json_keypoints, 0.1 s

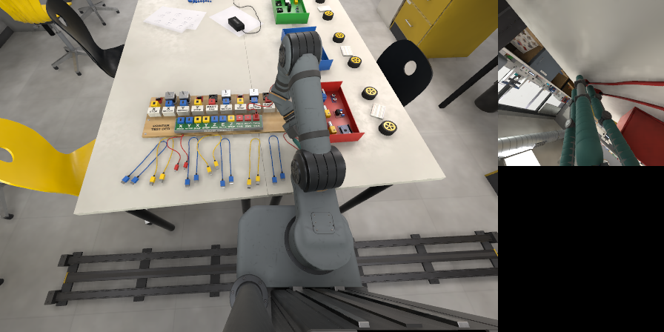R 367 -109 22, -66 -56 -50, 38 33 -87, 24. Base. Head 0 63. Camera 3 169 699, 45 0 -89, 0 -100 0
{"arm": {"points": [446.4, -42.6, 82.1, 358.3, -116.6, 41.3, 375.0, -102.1, 3.0]}, "base": [0.0, 0.0, 0.000], "head": [-0.001, 1.101]}

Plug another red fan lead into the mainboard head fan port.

{"arm": {"points": [446.5, -41.7, 79.1, 363.5, -111.7, 27.0, 371.2, -105.1, 9.7]}, "base": [0.0, 0.1, 0.000]}
